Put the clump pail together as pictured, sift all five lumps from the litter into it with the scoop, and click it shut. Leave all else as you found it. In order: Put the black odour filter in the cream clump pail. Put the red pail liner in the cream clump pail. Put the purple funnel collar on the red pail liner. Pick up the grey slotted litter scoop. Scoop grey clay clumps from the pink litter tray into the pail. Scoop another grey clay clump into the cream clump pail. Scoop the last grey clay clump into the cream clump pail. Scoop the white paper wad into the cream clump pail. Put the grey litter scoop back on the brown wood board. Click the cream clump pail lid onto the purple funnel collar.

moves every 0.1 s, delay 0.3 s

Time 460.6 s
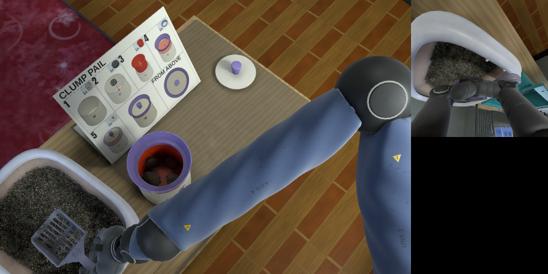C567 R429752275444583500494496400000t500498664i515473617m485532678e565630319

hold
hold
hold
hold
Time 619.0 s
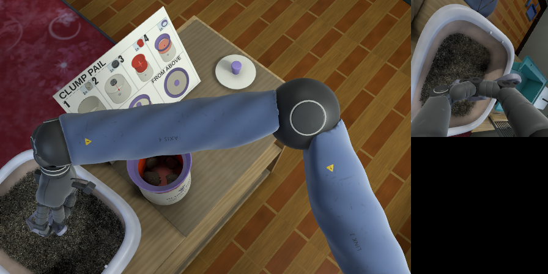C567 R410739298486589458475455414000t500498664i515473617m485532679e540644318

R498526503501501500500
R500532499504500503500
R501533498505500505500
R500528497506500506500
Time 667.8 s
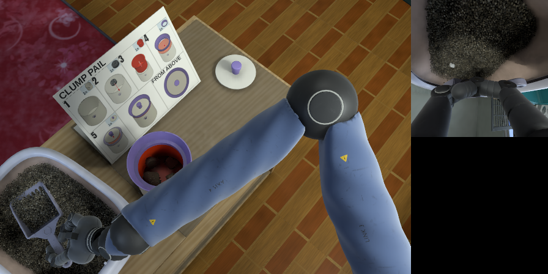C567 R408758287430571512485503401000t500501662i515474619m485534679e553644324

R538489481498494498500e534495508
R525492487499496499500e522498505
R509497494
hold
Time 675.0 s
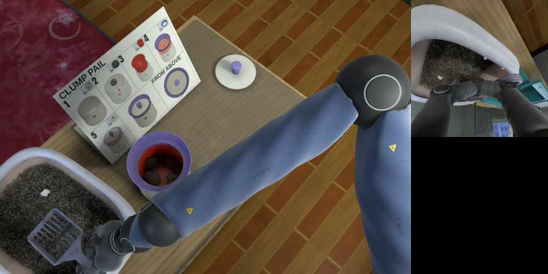C567 R427752277442581494497490401000t500499664i515474618m485533679e568639326

R487490510490506491500e490500497
R483488513488507488500
R483487514488507488500
R483487514488507488500
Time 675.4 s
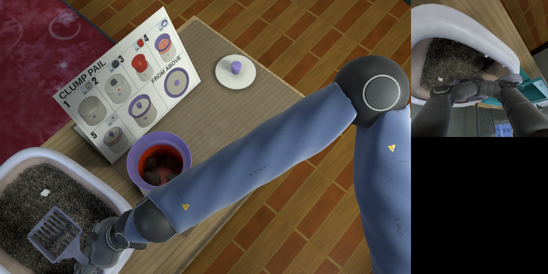C567 R425751279447584490492483402000t500499664i515474618m485533679e566638325

R484488514488507488500
R484488514488508488500
R483488513488508488500e475506494
R483488513488507488500e473506492
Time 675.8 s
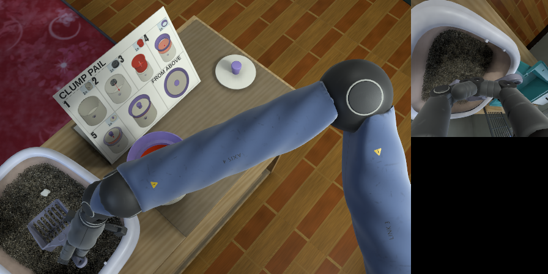C567 R418746285461589479478469408000t500499664i515474618m485533679e558640324

R484490513488507488500
R487495512491506490500
R489502509494505493500
R494515504498503498500
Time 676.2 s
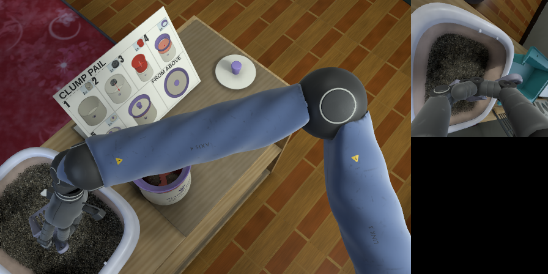C567 R412742291473590466461458418000t500499664i515474618m485533679e548642321

R498527499503501501500
R501534497506500504500e499513507
R502534496507499505500
R502532497507499505500
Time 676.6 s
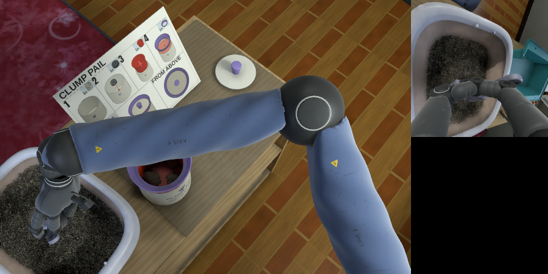C567 R409748294476590464456457422000t500499664i515474618m485533679e543647321

R499528498507500505500
R498525499507500505500
R499525499507499505500e499509504
R498524500507499506500e498508503
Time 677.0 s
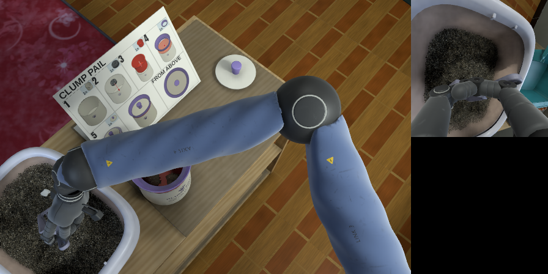C567 R409760293472591471459461418000t500499664i515474618m485533679e543650323

R497523501507499506500
R493518505507499506500
R490515510507498505500
R486511512507498505500
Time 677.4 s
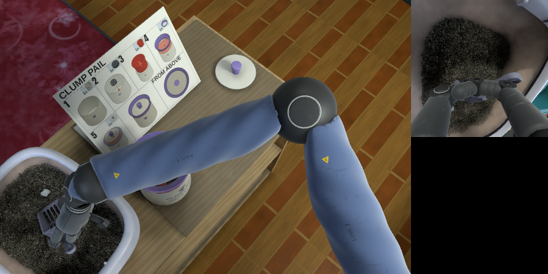C567 R408772294464591481463467413000t500499664i515474618m485533679e543654325

R485508512505498504500
R484505511504499503500
R484503510504500503500e489505497
R487504505507501506500e493501497
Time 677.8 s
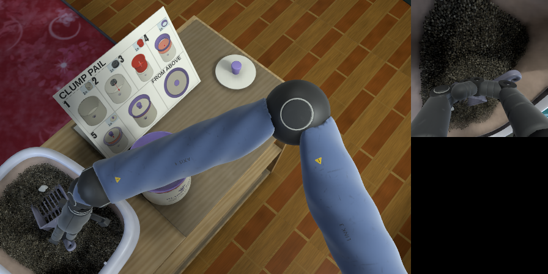C567 R404777299459590487467472410000t500499663i515474618m485533679e541657325

R491504500512502509500
R494505498515503511500
R494505498515502512500
R494506499515502512500
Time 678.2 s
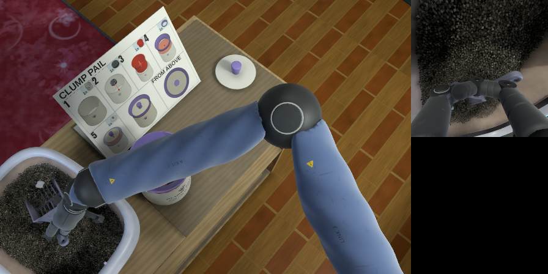C567 R397780303452588497469480407000t500499663i515474618m485533679e537657324

R494506501515502512500e492504497
R494503501515501511500i500500502
R495499500514500510500i500501502
R499489494509499507500i500501503
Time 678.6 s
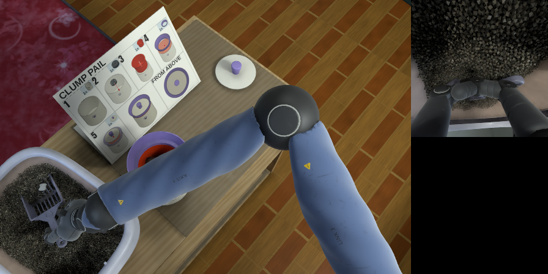C567 R395782303440579514469493405000t500499663i515474618m485533679e536658324

R502480489504498504500
R505474486502497502500e507485497
R507475486501497500500i500501500
R511476486500494499500
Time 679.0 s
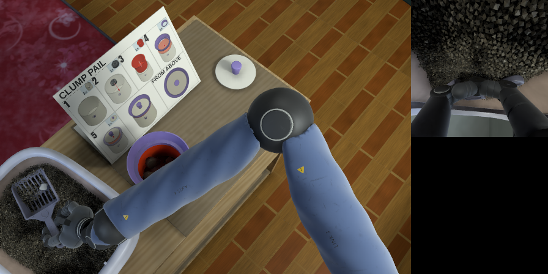C567 R393780303432569525469504405000t500499663i515475620m485533679e534657322

R515478487499491499500
R520479488499489499500e530489509
R522479487498488498500
R523479487498487497500
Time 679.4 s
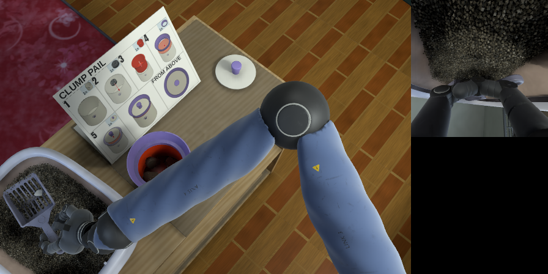C567 R398769297430569520478505403000t500499663i515475620m485533679e542649322

R521480488498488497500
R513487492498492498500
R504494496
Ri500499499
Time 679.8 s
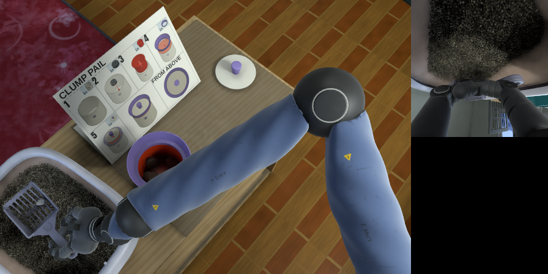C567 R407761292430571506494503400000t500499663i515476620m485533679e555644325

Ri500498498
Ri500497497
Ri500498497
hold
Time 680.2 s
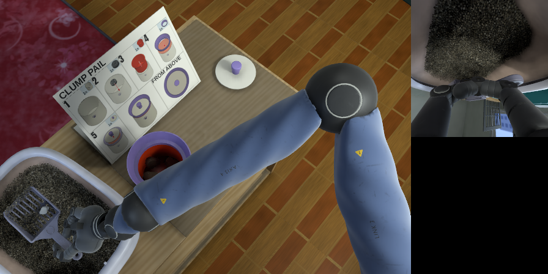C567 R408760291430572503497502400000t500499663i515475620m485533679e557644325

Ri500500499
hold
hold
hold
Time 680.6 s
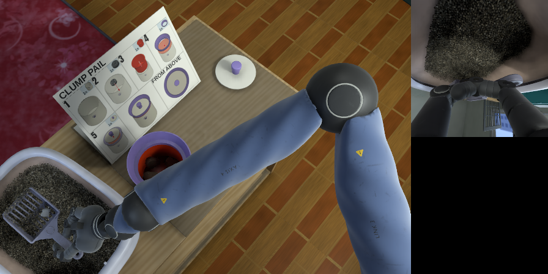C567 R408760291430572503497502400000t500499664i515474618m485533679e557644326

hold
hold
hold
hold
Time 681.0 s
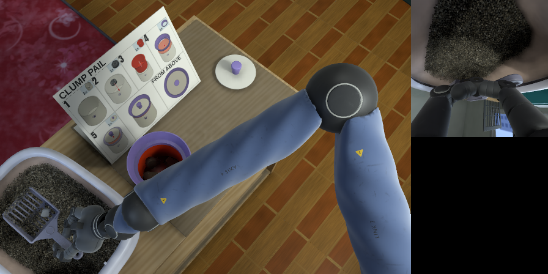C567 R408760291430572503497502400000t500499664i515474618m485533679e557644326

Ri500501502
R496499496500499500500i500502503
R483499488499499499500i500503503e482501494
R480499489499499498500i500503503
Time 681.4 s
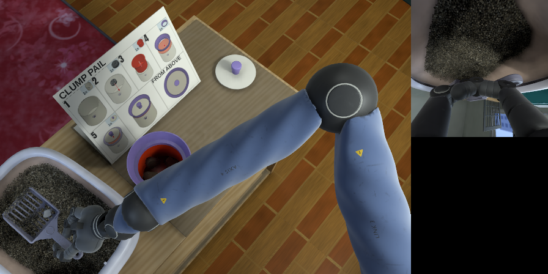C567 R408760291430572503497502400000t500499664i515474618m485533679e557644326

R502499512498499496500i500502501
R520499524496499495500i500500499e525503511
R504498494495500494500e495498497
R486499468495500493500e470497486
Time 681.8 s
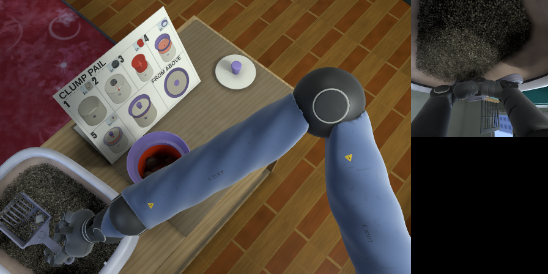C567 R404761290433574501499500400000t500499664i515477621m485533679e553644324

R505501498496500492500e500500500
R525500531e531504514
R502496503501500503500i500497498e503504504
R474498470506500509500i500496497e471504491
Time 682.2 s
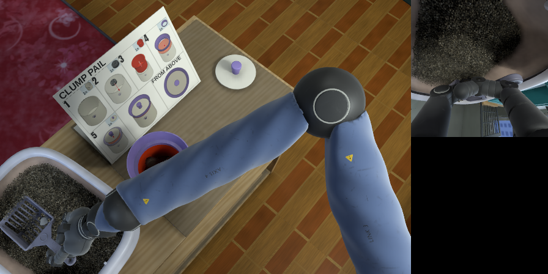C567 R406761288440580495499493400000t500499664i515476620m485533679e552643323

R487499496509500511500i500496497e498507503
R511498530508500511500i500498499e531512518
R497496505505500509500i500501500e503509506
R475498471503500506500e468504490
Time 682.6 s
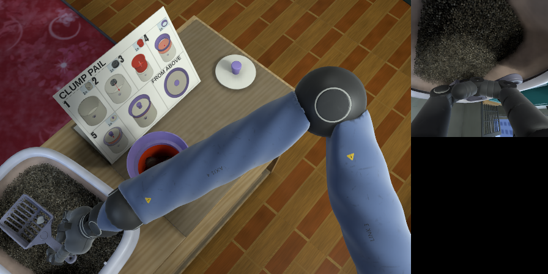C567 R403761287435576498499497400000t500499664i515474618m485533679e551643323

R493500495503500502500e496505501
R520499528501500499500e532505515
R511498502495500495500e506499502
R489499464491500489500
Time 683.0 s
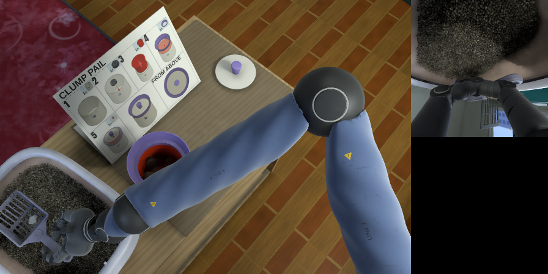C567 R400760288428569503500504400000t500499664i515474618m485533679e551645324

R503499488490500484500
R528495528489500482500e523496507
R511489509489500486500e500495497
R480490471493500490500e463495482
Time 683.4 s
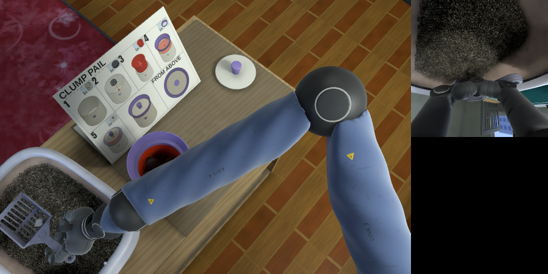C567 R404761288438578496499495400000t500499664i515474618m485533679e552643323

R493498491498500495500e488500495
R520502528503500502500e530505515
R508505507507500510500e515508511
R479507468510500515500e478508496
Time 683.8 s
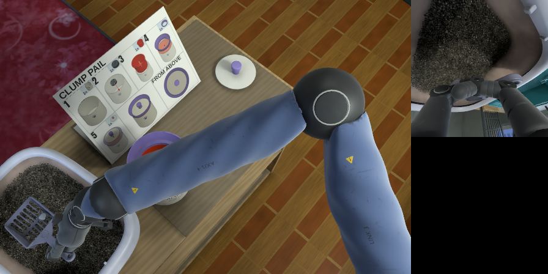C567 R405758288450586488497485401000t500499664i515474618m485533679e549641321

R486505488511500515500e497509504
R510500528510500514500e532512519
R505496514506500509500e515509511
R484498477501500503500e477503493
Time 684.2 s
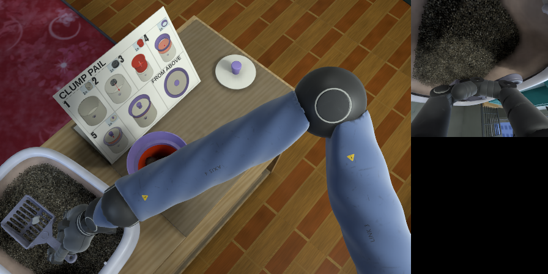C567 R404761288436577498499496400000t500499664i515474618m485533679e551643323

R487501475497500495500
R507500498495500492500
R516498510496500494500
R509498506
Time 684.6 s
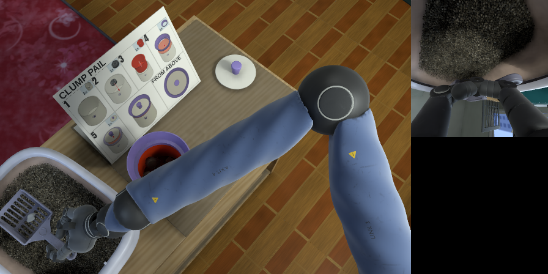C567 R402761288433574500499499400000t500499664i515474618m485533679e551644323

hold
hold
hold
hold
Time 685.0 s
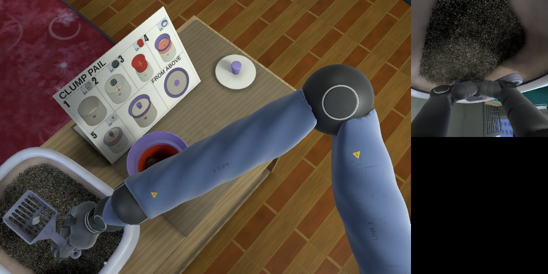C567 R407760291437577497499495400000t500499664i515474618m485533679e555643324

hold
hold
hold
hold
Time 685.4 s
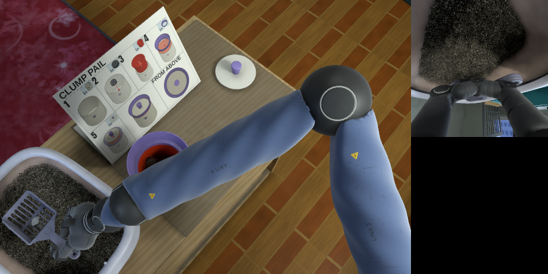C567 R406761291437577497499496400000t500499664i515474618m485533679e554643324

hold
hold
hold
hold
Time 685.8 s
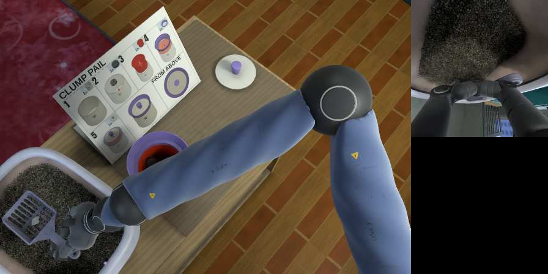C567 R406761291437577497499496400000t500499664i515474618m485533679e554643324

hold
hold
hold
R507484497499508499500
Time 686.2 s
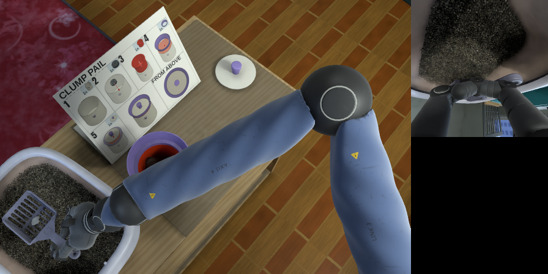C567 R406761291437577497499496400000t500499664i515474618m485533679e554643324

R514470496498515498500e508476488
R521463493498518499500e511468483
R525466492499518499500
R530471492500519499500
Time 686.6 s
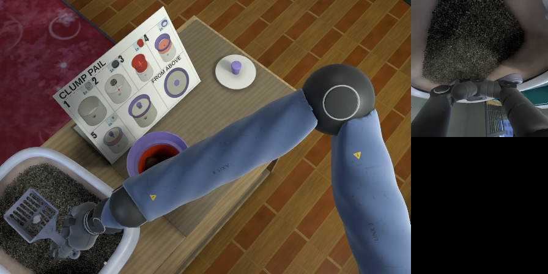C567 R408757291437578501492494400000t500499664i515474618m485533679e555642323

R533475492500519499500
R534480491500519499500e507471479
R534485491500519499500e503471477
R534491491500519499500e498474476
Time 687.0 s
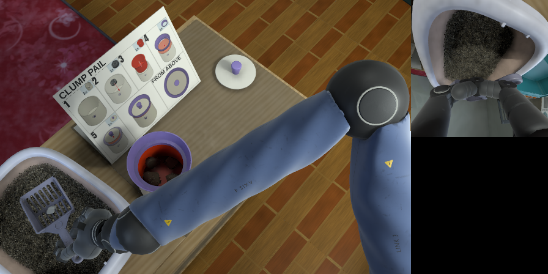C567 R421743288440578518463493407000t500499664i515474618m485533679e561626314

R534495491500519499500e496477477
R534498491500519498500e493479476
R534499491500519498500e490480474
R535500492500519499500e490481474
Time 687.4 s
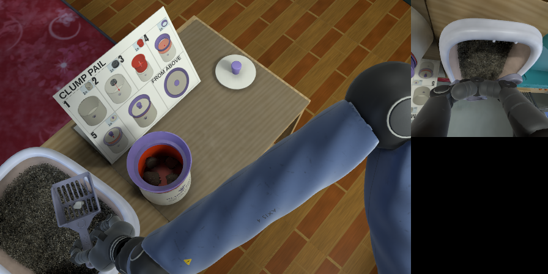C567 R436738286447578532440492420000t500499664i515474618m485533679e562614305

R535500492500519499500
R535500494500518499500
R533500497500517499500
R527499507500514499500e501492491
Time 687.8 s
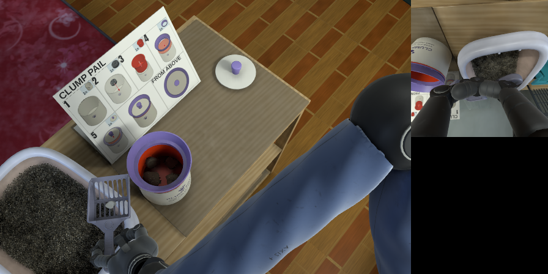C567 R448738283456579543423492436000t500499664i515474618m485533679e560608297

R521500516499510499500e510499503
R515501527e520507517
R511501535498502499500e527512526
R508500539498501500500e530515529
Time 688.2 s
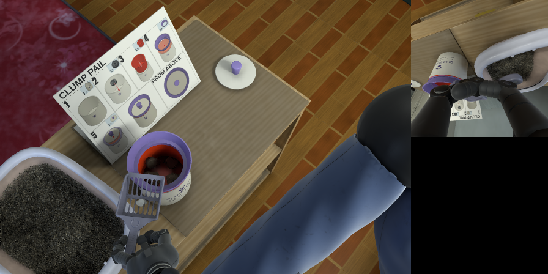C567 R462738286467579551411492455000t500499664i515474618m485533679e560603291

R506499538497501500500e532517530
R505495528494500501500e538518529
R503490518490500502500e543517527
R502485509487500503500
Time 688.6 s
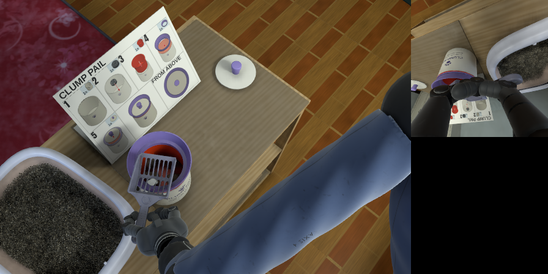C567 R466739302469581549410491458000t500499664i515474618m485533679e573608302

R501482504484500503500
R501482502482500503500
R500482502482499503500
R500483502482499503500
